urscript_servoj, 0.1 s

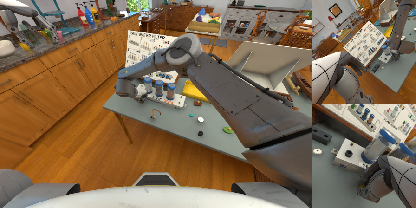R joints 101 3 -112 62 -98 75 -56, 624 107 32, 0 0 -100, 77 -64 0, 5, tips 17 39 134, 26 59 136, 6 60 136, -11 44 68. L joints 112 97 -91 96 127 -70 -23, 586 451 431, 0 0 -100, -71 70 0, 62, tips 12 -12 134, 26 -90 135, 6 -90 135, -11 -43 71. Torso joints 720. Base. Head 0 50. Camera 133 4 593, 64 0 -77, 0 -100 0
servoj([1.7670, 0.0530, -1.9462, 1.0862, -1.7175, 1.3082, -0.9778]) # right
rq_move(243) # right
set_thumb([0.017, 0.039, 0.134]) # right
set_index([0.026, 0.059, 0.136]) # right
set_middle([0.006, 0.060, 0.136]) # right
set_ring([-0.011, 0.044, 0.068]) # right
servoj([1.9630, 1.6895, -1.5953, 1.6802, 2.2173, -1.2146, -0.3985]) # left
rq_move(103) # left
set_thumb([0.012, -0.012, 0.134]) # left
set_index([0.026, -0.090, 0.135]) # left
set_middle([0.006, -0.090, 0.135]) # left
set_ring([-0.011, -0.043, 0.071]) # left
set_torso([0.720])
set_base([0.000, 0.000, 0.0000])
set_head([-0.0013, 0.8741])

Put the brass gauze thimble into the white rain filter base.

servoj([1.8433, 0.1037, -1.9242, 1.1529, -1.6788, 1.3218, -1.0085]) # right
rq_move(255) # right
set_thumb([0.017, 0.046, 0.132]) # right
set_index([0.025, 0.055, 0.135]) # right
set_middle([0.006, 0.056, 0.134]) # right
set_ring([-0.011, 0.044, 0.066]) # right
servoj([1.9655, 1.6897, -1.5940, 1.6791, 2.2174, -1.2180, -0.3973]) # left
set_index([0.025, -0.090, 0.135]) # left
set_torso([0.718])
set_base([0.000, 0.000, -0.0001])
